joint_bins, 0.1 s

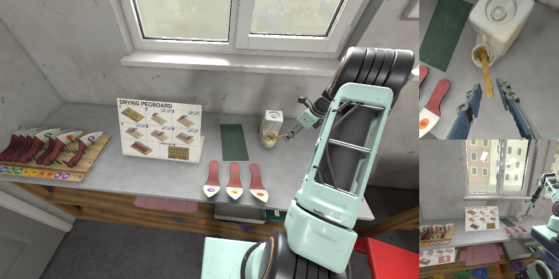R joints 20 51 -9 79 27 53 93, 601 -193 141, 12 21 -97, 71 -71 -6, 36. Torso joints 408. Base. Head 6 49. Camera -2 143 762, 66 7 -75, 10 -99 0

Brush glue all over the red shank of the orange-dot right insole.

128 128 128 128 128 128 128 67 128 128 128 128 128 128
